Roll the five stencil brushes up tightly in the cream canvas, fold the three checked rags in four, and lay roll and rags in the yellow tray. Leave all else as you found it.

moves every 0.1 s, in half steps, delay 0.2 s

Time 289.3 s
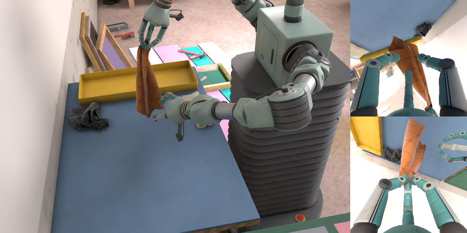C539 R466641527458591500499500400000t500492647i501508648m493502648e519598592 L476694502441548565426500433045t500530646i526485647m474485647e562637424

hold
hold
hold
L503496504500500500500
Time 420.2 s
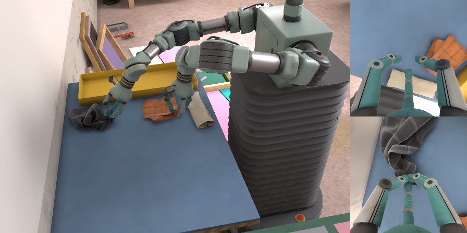C539 R417728546446583484582556514001t500493647i507500646m491504647e494670609 L489718530479598497408482534033t500524647i521487647m479488646e522626474

R504494500
hold
hold
hold
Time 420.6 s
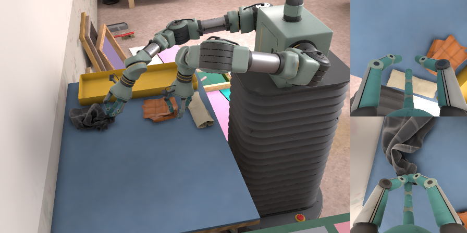C539 R418727546446583484582556514001t500493647i507500646m491504647e494669610 L489718530479598497408482534033t500524647i521487647m479488646e522626474

hold
hold
R503498499
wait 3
R505486498499498502500 L504496493502498501500t500504500i503498500m496498500
R506472497498498504500 L506492485504496502500t500506500i505497500m495497500
R506454497497496505500 L509488475506492501500
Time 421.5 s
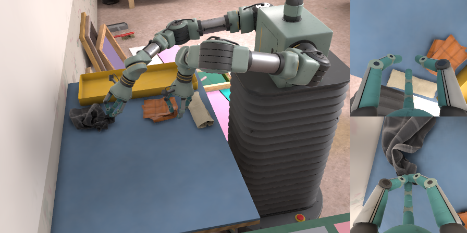C539 R418727545446583484582556514001t500493647i507500646m491504647e494669609 L489718530479598497408482534033t500524647i521487647m479488646e522626474

R507440495497496505500 L511484467510490503500
R509428491494494506500 L512482461511486504500
R512420491493494508500 L513480455511484504500
R512416491493494508500 L513480452512482502500
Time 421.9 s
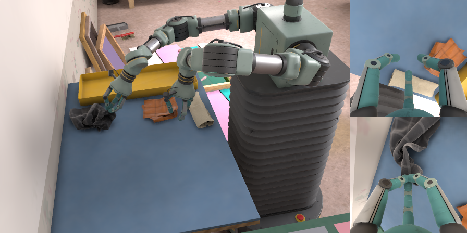C539 R418719544444581481580558515001t500493647i507500646m491504647e494666612 L490716526478598500406479528044t500530647i526485647m474485646e524626469

R512416491495494509500 L513480452514484503500
R512416491495494509500 L513482452514484503500
R513418489495494509500 L514482450516484504500
R518418485493492508500 L511482447516482504500
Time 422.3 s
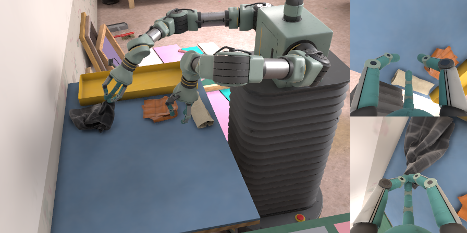C539 R420704542441577476576563516001t500493647i507501646m491504647e494659615 L492713517476597506404475517044t500530647i526485647m474485646e530626457

R521420478495492509500 L512484445518484505500
R524424472496490507500 L509488441521484507500
R526424469496490507500 L509490441524484506500e568530426
R529428468496490507500 L507492438524484506500
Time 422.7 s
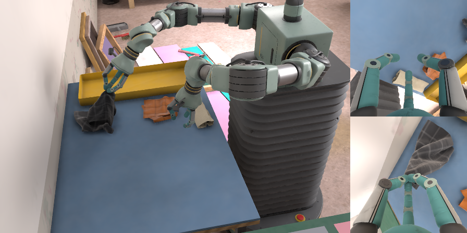C539 R423690539438573471572567517001t500493647i507501646m491504647e494653618 L493710508472595513404472504044t500530647i526485647m474485646e539629444

R532428467497490510500 L506492439524484506500
R532430467497490510500 L506492439524484506500
R531428464497490510500 L506492439525484505500
R531430464498490508500 L506492439527486505500
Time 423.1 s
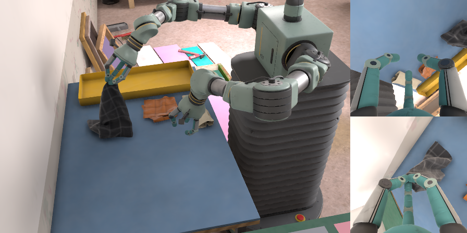C539 R427677533437569466567571520001t500493647i507501646m491504647e494646617 L494709497467591524406468490044t500530647i526485647m474485646e552634430

R532430467498490508500 L506492439527486505500
R532430467498490508500 L506492439527486505500
R533432468497490510500 L506492439528484504500
R535434465497490510500 L504494443529486502500
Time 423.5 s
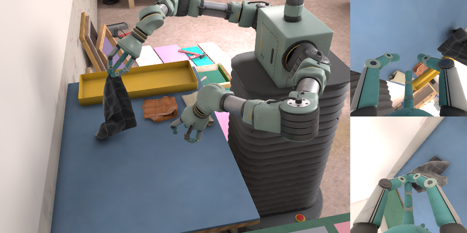C539 R433665526435566461562575523001t500493647i507501646m491504647e495640614 L495708486461585536408468476044t500530647i526485647m474485646e567642420

R541438463498490508500 L501494444531486501500
R545444459499490506500 L499496444533486502500
R551452457499490506500 L496498445536484501500
R556458456501490507500m522488486 L493498446538484501500
